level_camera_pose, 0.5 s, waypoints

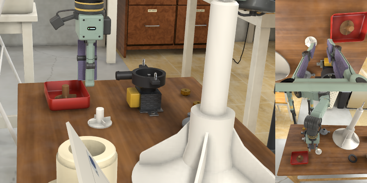R -99 344 1003, -1 100 0, -23 0 97, 34. Camera 1106, 2 35 94, 100 -4 0
R475586501499600500477500597034

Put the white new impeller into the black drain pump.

R483592491500600500477500597034
